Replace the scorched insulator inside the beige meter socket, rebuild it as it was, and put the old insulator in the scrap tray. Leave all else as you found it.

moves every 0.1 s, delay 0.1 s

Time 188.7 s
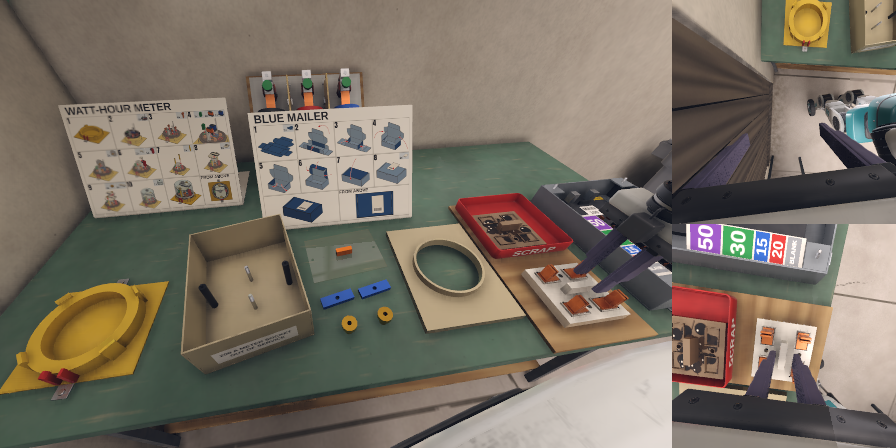C544 R624603314500600500515500401031e636534240 L375521198500600500594500535128e437468237 E480544

hold
R499507502
R498514502
R498515501
R499513500
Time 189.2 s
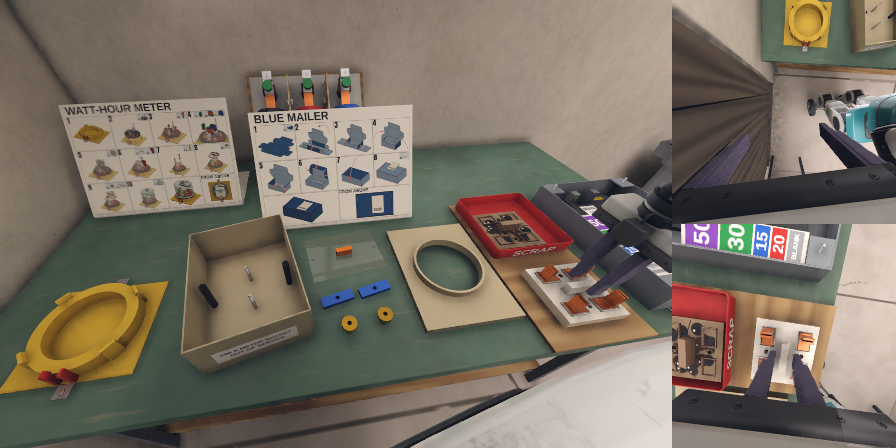C544 R623608315500600500515500401031e636534241 L375521198500600500594500535128e437468237 E480544

R499509500
R500505500
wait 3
R500500500500500500469
hold
hold
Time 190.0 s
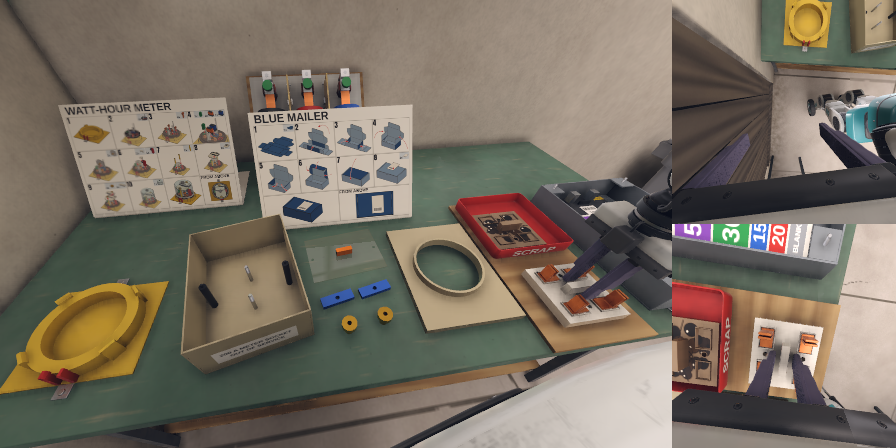C544 R623611315500600500515500401031e636534242 L375521198500600500594500535128e437468237 E480544

hold
hold
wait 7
R499496500
R498488500
R489478501
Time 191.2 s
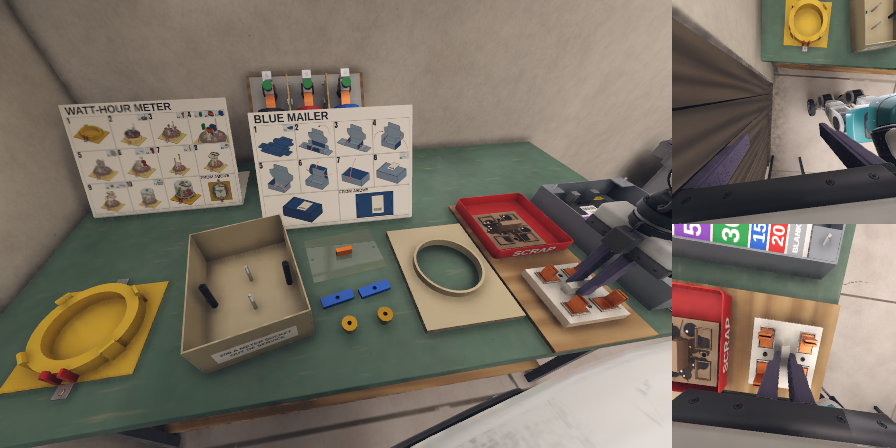C544 R623610315500600499515499401014e635534241 L375521198500600500594500534128e437468237 E480544

R475470501501499500500
R463466501501498500500e500503509
R456469501500498500500e500505515
R452475501500498500500
R450479500500498500500
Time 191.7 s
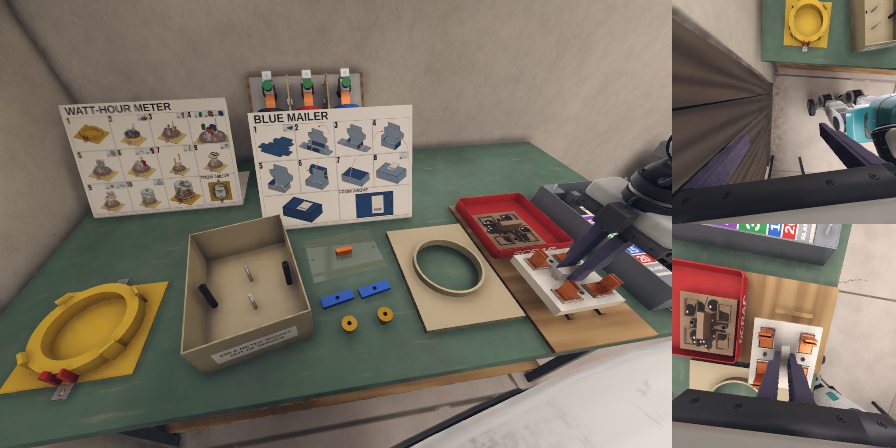C544 R606596315500600500517500401014e635535248 L375521198500600500594500535128e437468237 E480544

R449481500500498501500
R449482500500498501500
R449484501500498500500
R448485501500498500500
R448485501500498501500
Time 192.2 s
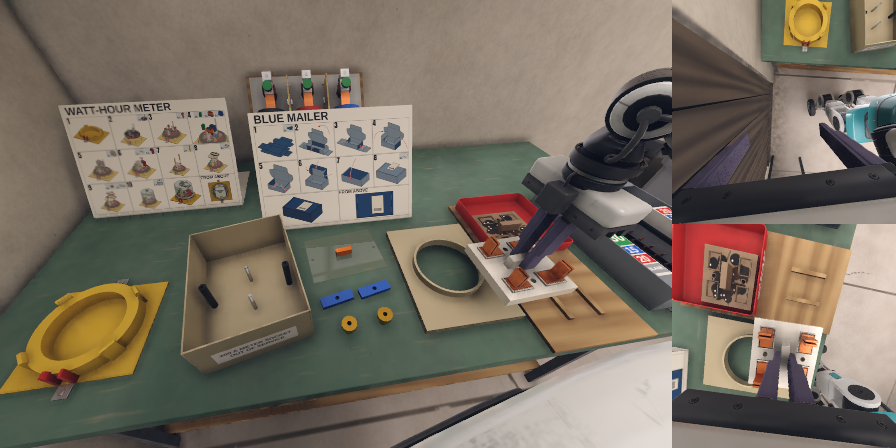C544 R578588316501600500520500402014e631534268 L375521198500600500594500535128e437468237 E480544

R448486500500498501500
R448487500500498501500
R448488501501498500500e471494544
R448488501501498500500e468490542
R448488500500498501500
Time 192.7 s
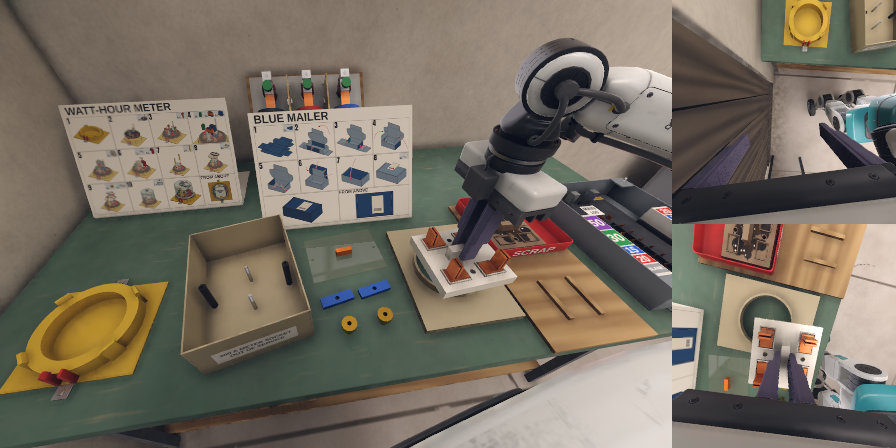C544 R549582316501600500524500403014e615532293 L375521198500600500594500535128e437468237 E480544

R448490500500498501500
R448491501500498501500
R447491501500498501500
R447492500501498500500
R447493500501498500500e452490521
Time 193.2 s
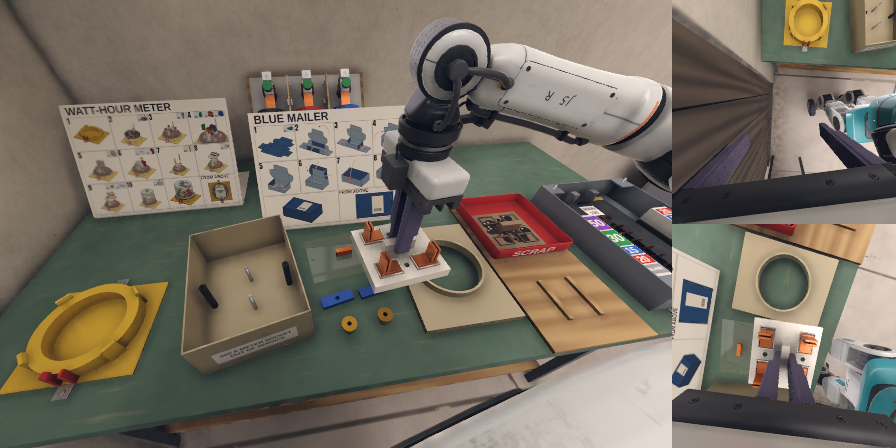C544 R520579316500600499527499404014e590529312 L375521198500600500594500534128e437468237 E480544

R448494500500498501500e452490516
R448494501500498501500e450494513
R448496501501498501500e451494509
R447498500501498501500e450494505
R448500501500498500500e450498502
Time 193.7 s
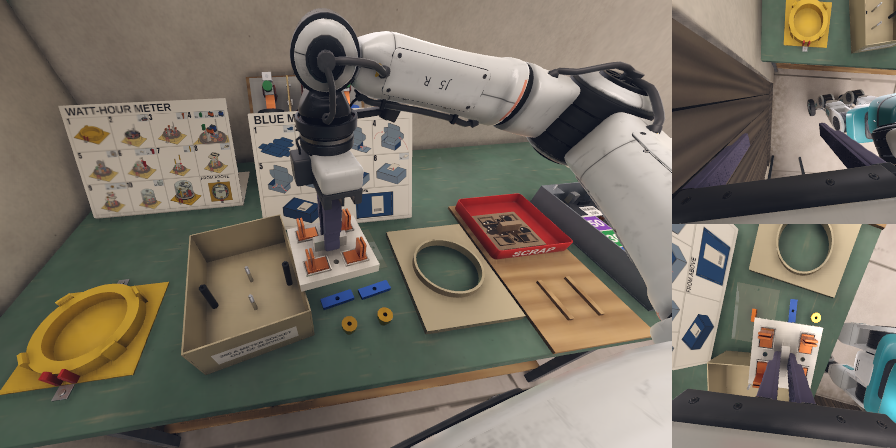C544 R491578316500600500530500405014e562525318 L375521198500600500594500534128e437468237 E480544

R448502501500498500500e450498498
R449506501501498501500e453501495
R450511501501498501500e455504492
R453517500500498501500e457507490
R464525501e466510491
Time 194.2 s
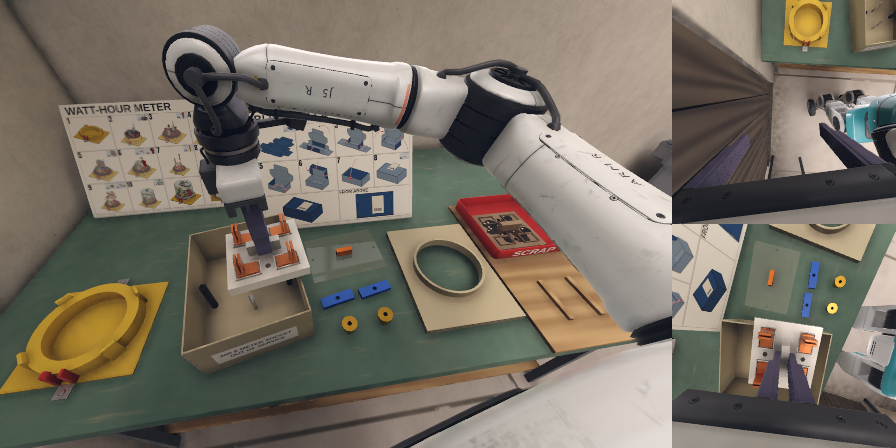C544 R463583317501600500534499406014e535527315 L375521198500600500594500534128e437468237 E480544

R479531501501499501500
R492529502
R499519501
R501509501
hold
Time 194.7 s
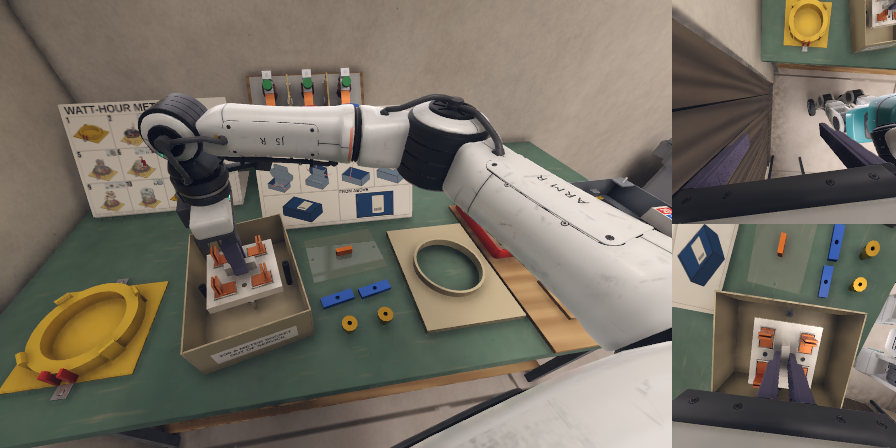C544 R454597317500600500535500406014e530533313 L375521198500600500594500535128e437468237 E480544

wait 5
R500496499
hold
hold
hold
R500498500
R501500500
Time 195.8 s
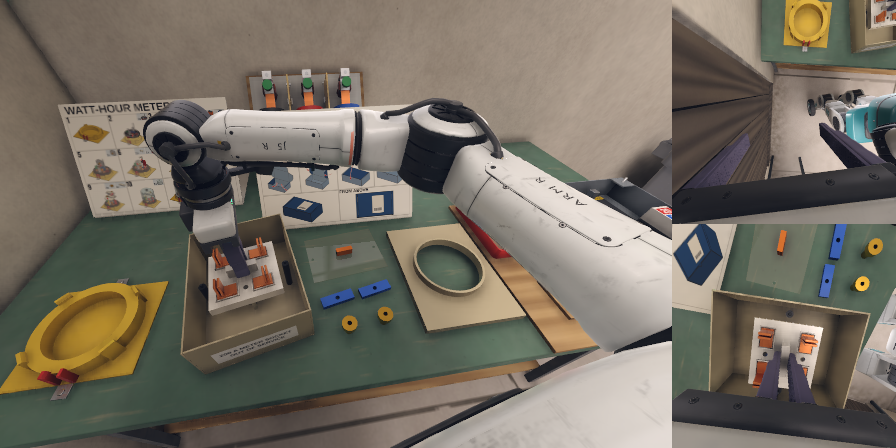C544 R454598317500600500535500406014e530533313 L375521198500600500594500535128e437468237 E480544

R501502500499500500500
R501503500
R500502500
R500502500
R500502499
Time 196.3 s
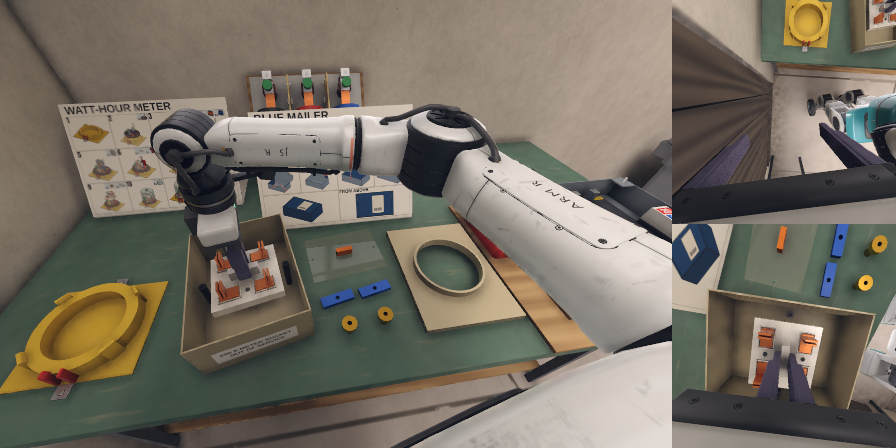C544 R455601317500600499535500406014e530535313 L375521198500600500594500535128e437468237 E480544

R500503499
R500502499
R500502500
R500502500
R501502500
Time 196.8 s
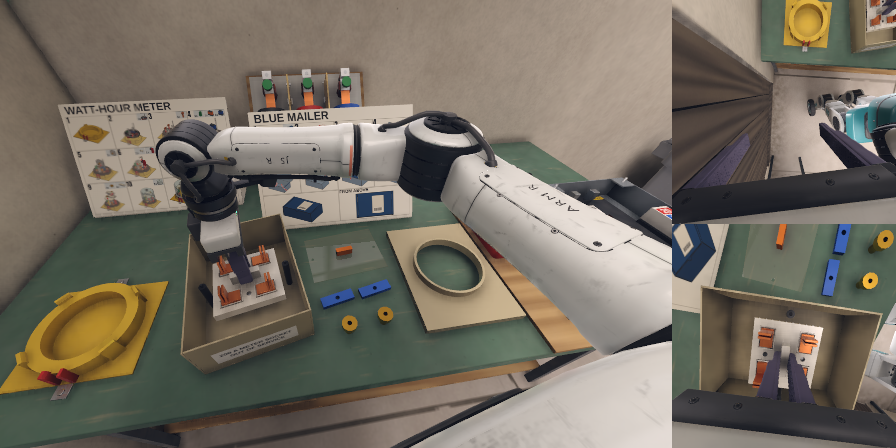C544 R455604317500600499535499406014e530537313 L375521198500600500594500535128e437468237 E480544

R501502500
R500502500
R500502499
R500503499
R500503500
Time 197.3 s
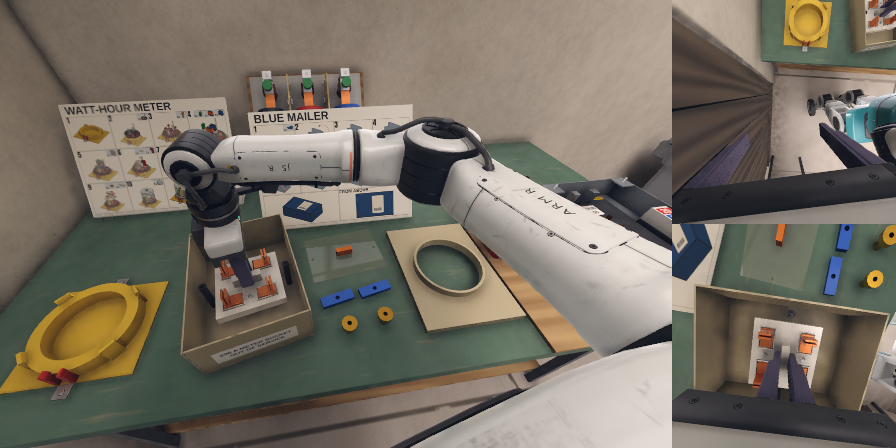C544 R455607317500600499535500406014e530538313 L375521198500600500594500535128e437468237 E480544

R500502500
R500502499
R500502499
R500502499
R500502500
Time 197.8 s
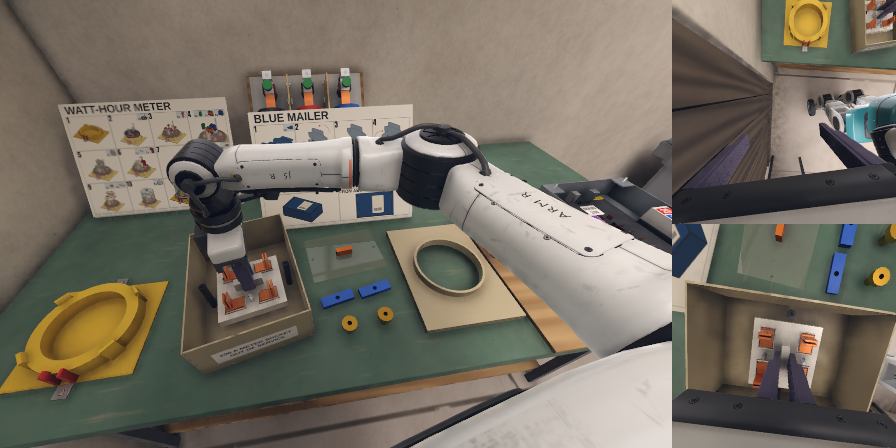C544 R455610317500600499535499406014e530540313 L375521198500600500594500535128e437468237 E480544

R500502500
R500502500
R500502499
R500502499
R500501500
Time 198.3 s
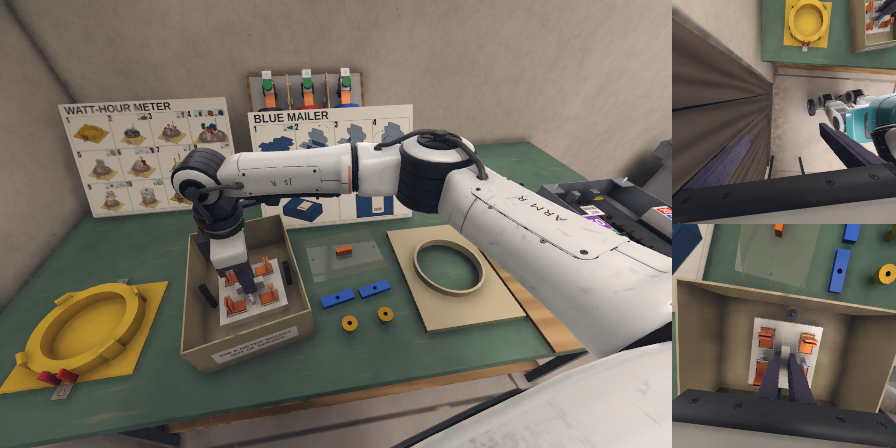C544 R455614317500600499535500406014e530541313 L375521198500600500594500535128e437468237 E480544

hold
hold
R500497500
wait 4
R500500500500500500517
hold
hold
hold
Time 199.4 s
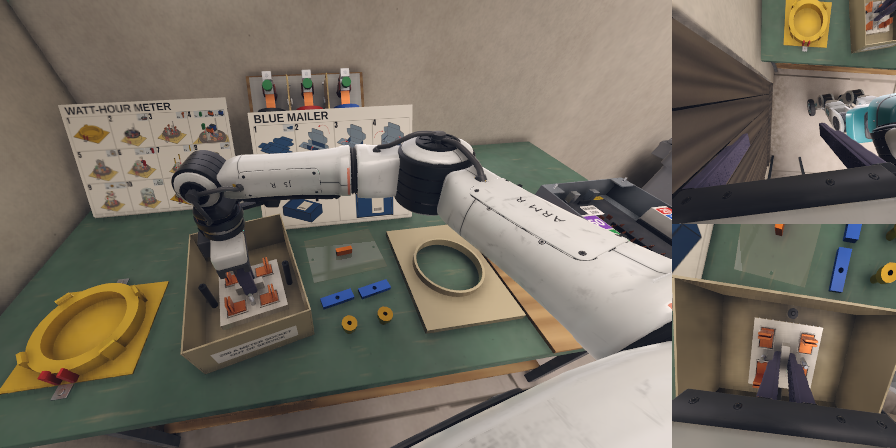C544 R454614317500600500535500406020e529541313 L375521198500600500594500535128e437468238 E480544

hold
hold
R501495499
R501484499
R502470500
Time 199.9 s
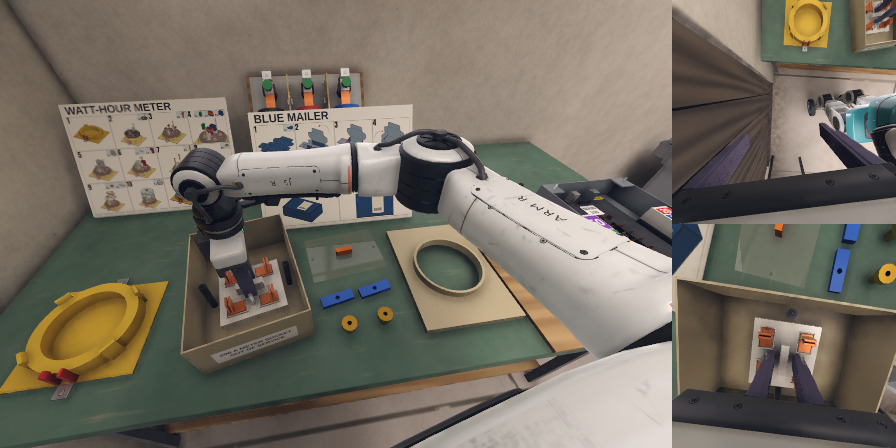C544 R455610317500600500535500406031e530540313 L375521198500600500594500535128e437468237 E480544

R506458501
R515454501
R529460501
R542471501
R550484502
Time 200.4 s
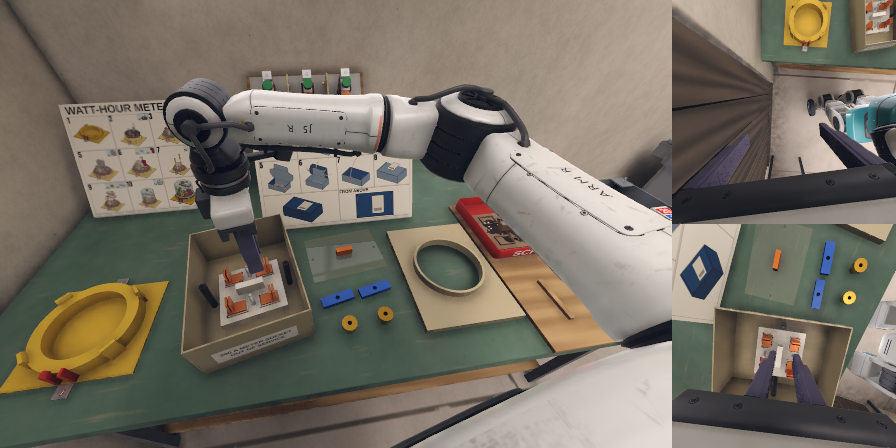C544 R467589318499600500535500406031e542529317 L375521198500600500594500535128e437468237 E480544

R553496502
R554504502
R553511502
R552516502
R551521501500499499500
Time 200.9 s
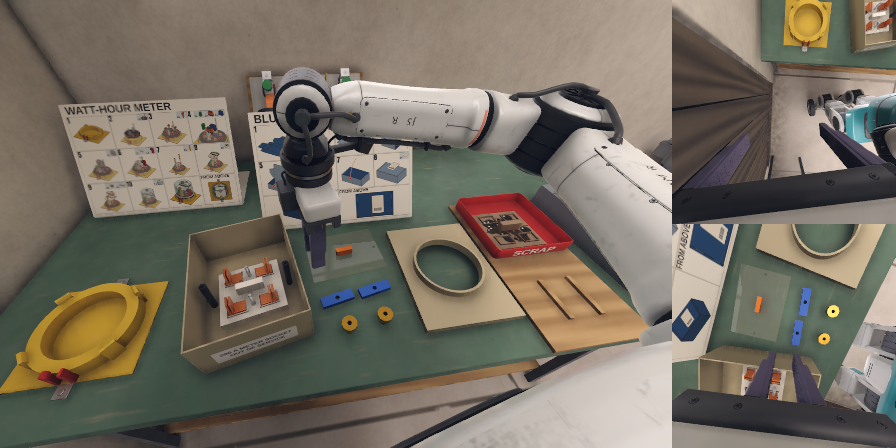C544 R495592319499600500535500406031e571532318 L375521198500600500594500535128e437468237 E480544

R549525501
R546530502
R540535502
R531535501
R518530500
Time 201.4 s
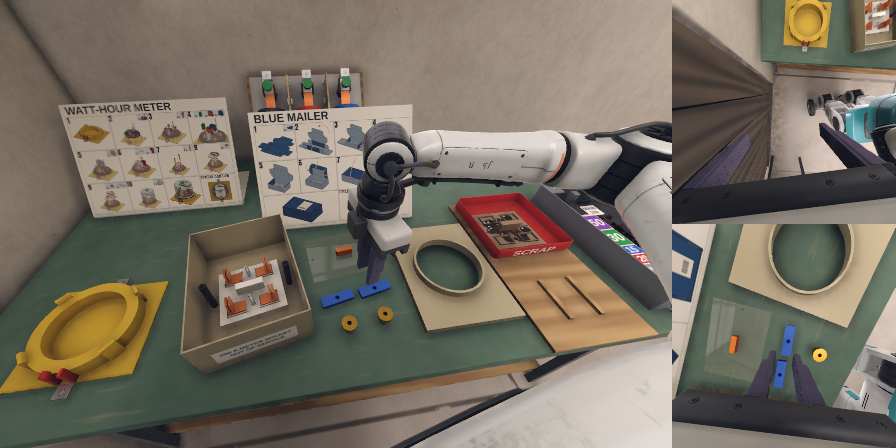C544 R519609320499600500536500407031e593540310 L375521198500600500594500535128e437468237 E480544

R508520500
R502509500
hold
hold
hold
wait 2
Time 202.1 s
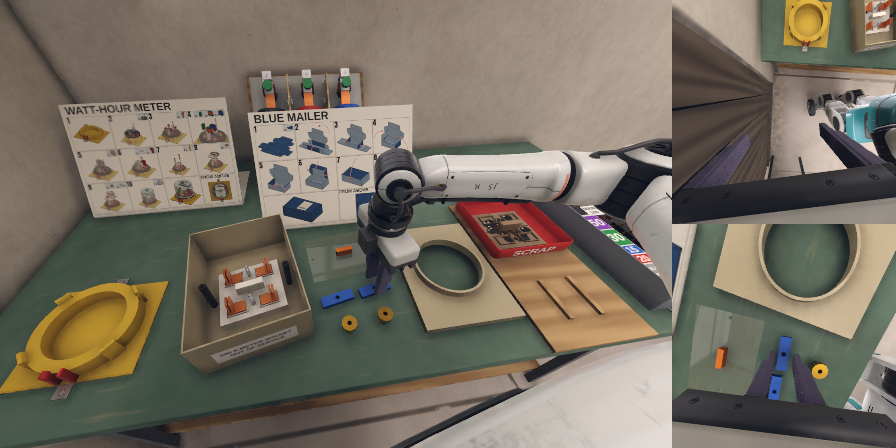C544 R521614320500600500536500407031e595542309 L375521198500600500594500535128e437468237 E480544

hold
R499500500
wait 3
R501507501
R502514501
R501514500
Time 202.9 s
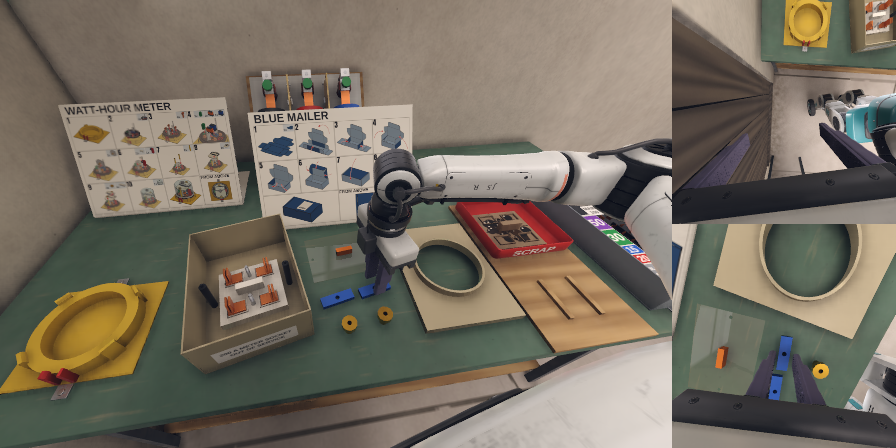C544 R521616320500600500536500407031e595544309 L375521198500600500594500534128e437468238 E480544

R501511500e499502500
R500508500e498498501
R500504501e500500500
R500502500
hold
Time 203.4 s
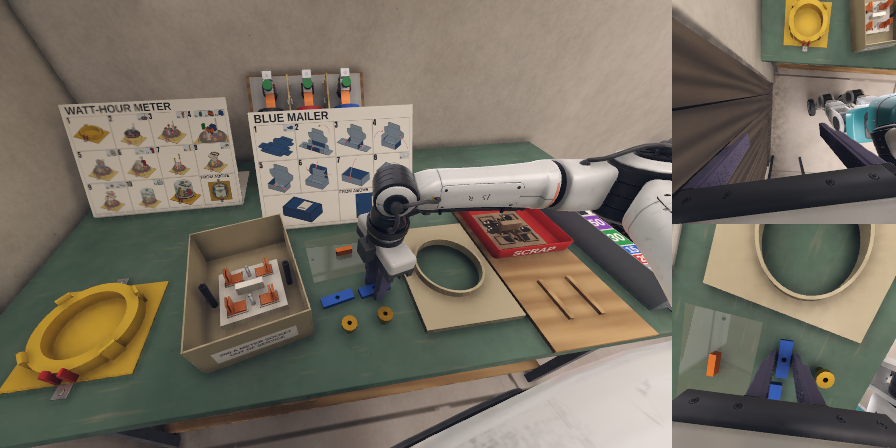C544 R521621320500600500536500407031e595544309 L375521198500600500594500534128e437468237 E480544

hold
R500500500500500500469
hold
hold
hold
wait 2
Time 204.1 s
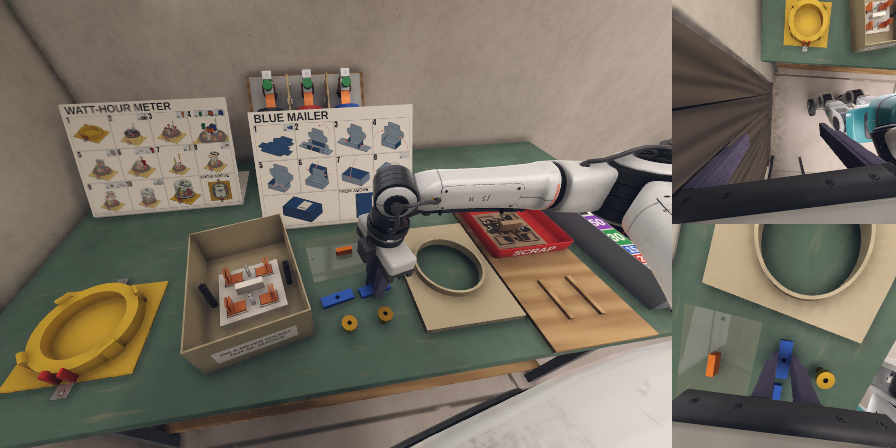C544 R521621320500600500536500407021e595544309 L375521198500600500594500535128e437468237 E480544

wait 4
R500498500
R499491500
R498482500
R491471498
R482462497
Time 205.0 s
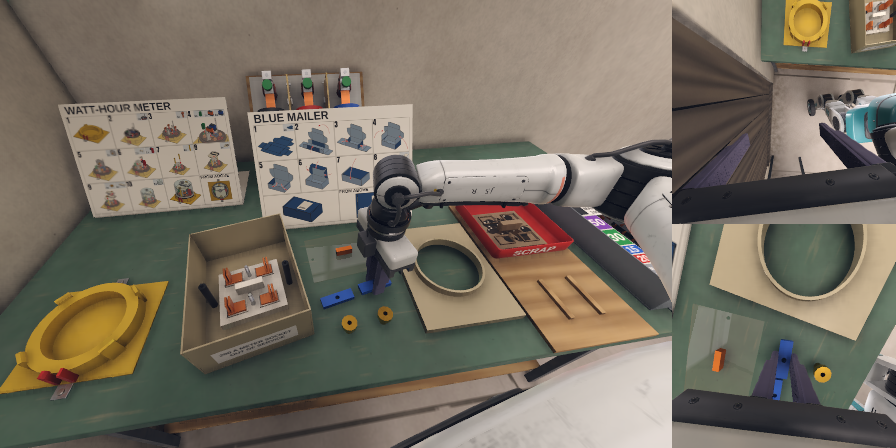C544 R519613320500600500536500407021e594541310 L375521198500600500594500535128e437468237 E480544

R472460495
R463464494
R456470493
R453475492500501500500e451486513
R451480491e451486509 Le500499500
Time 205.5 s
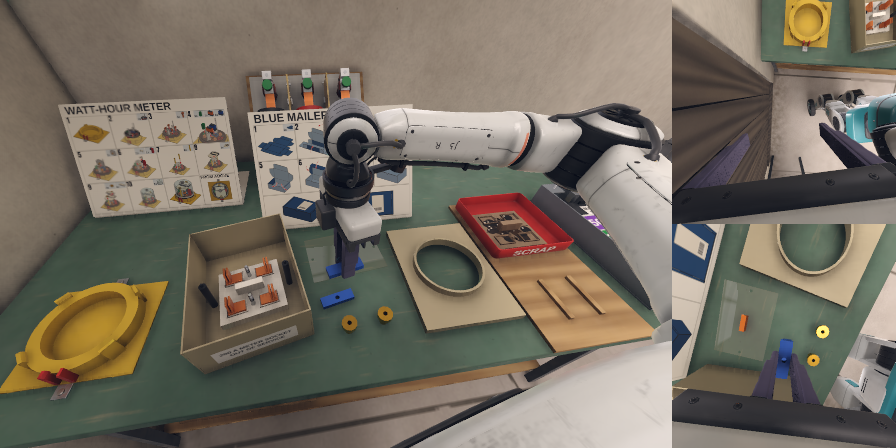C544 R498595316501600500535500406021e573535317 L375522198500600500594500535128e437468238 E480544

R449485491e449488505
R448491491
R447495491
R448505491
R451514492
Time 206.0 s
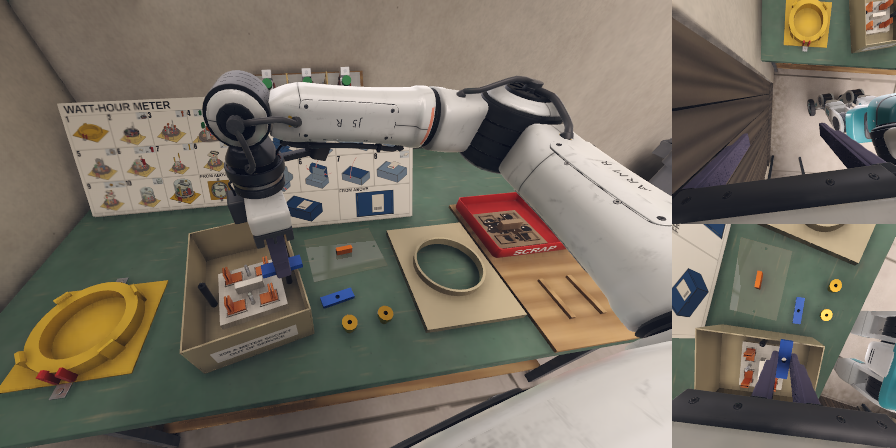C544 R470590311501600500535499406021e544529317 L375520198500600500594500535128e437468237 E480544

R462526494
R474534496
R487529499
R496519500
R500509501
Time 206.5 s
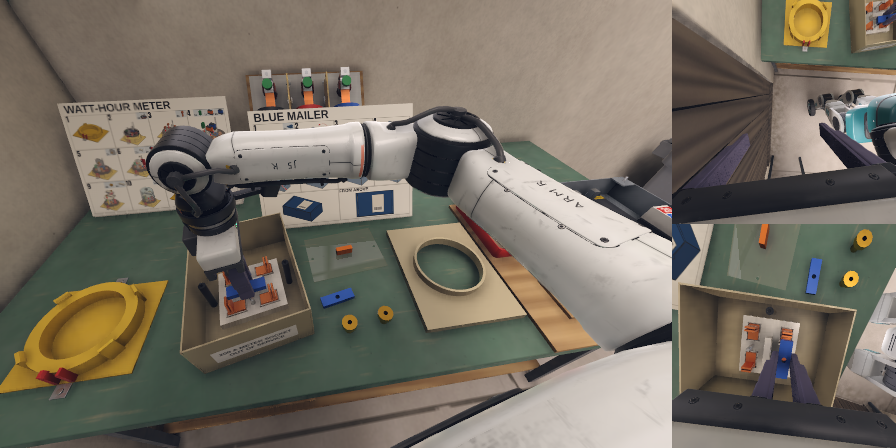C544 R457603309500600500535500406021e532536314 L375520198500600500594500535128e437468237 E480544

hold
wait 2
R500501500
R500503499
R500504499
R500505500
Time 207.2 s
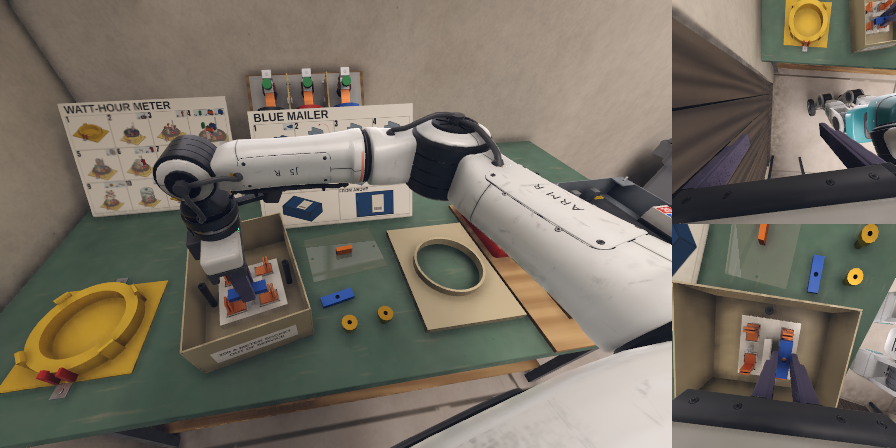C544 R457605309500600500535500406021e532537315 L375520198500600500594500535128e437468237 E480544

R500505500
R500506500
R500506500
R500506500
R500505500
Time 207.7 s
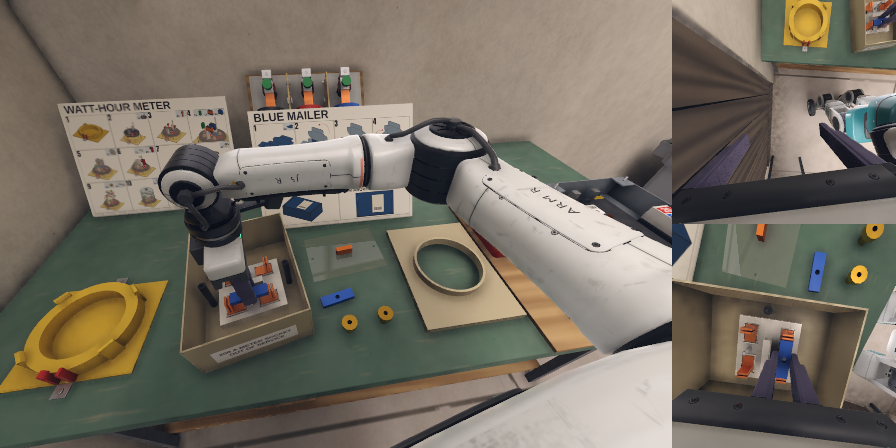C544 R457608309500600500535500406021e532539315 L375520198500600500594500535128e437468237 E480544

R500505500
R500505500
R500505500
R500506500
R501506500
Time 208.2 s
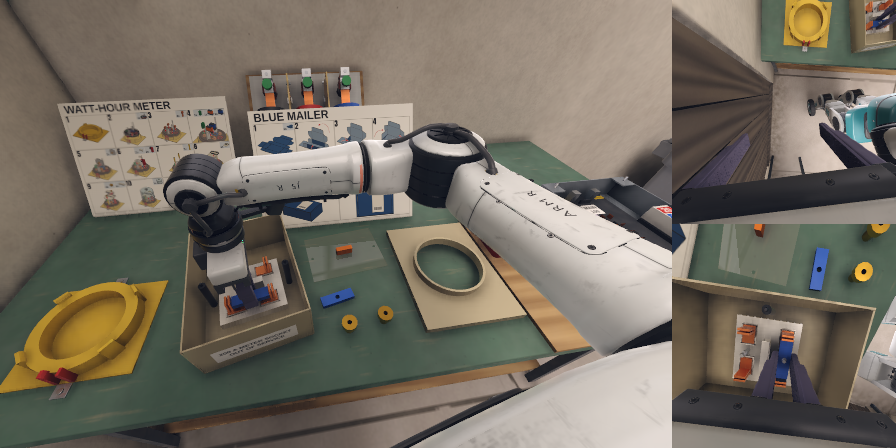C544 R457611309500600500535500406021e532540314 L375520198500600500594500535128e437468237 E480544

R501506500
R500505500
R500504500
R500502500
hold
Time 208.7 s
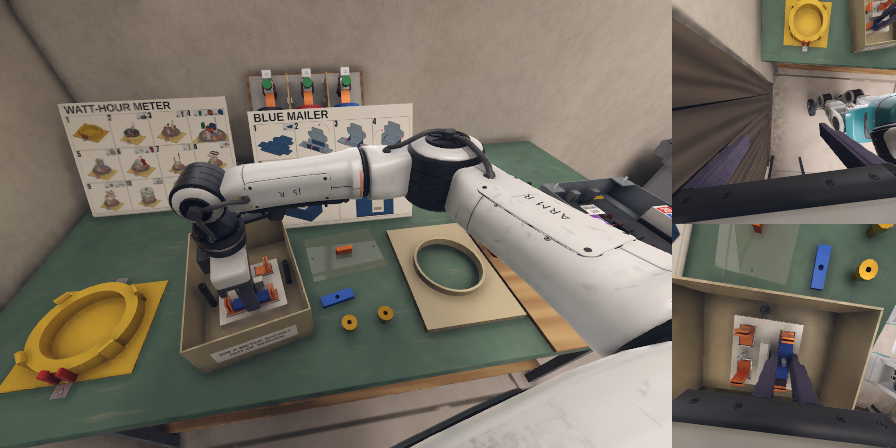C544 R458613309500600500535500406021e532541314 L375520198500600500594500535128e437468237 E480544

hold
R500500500
hold
hold
hold
R500500500500500500510
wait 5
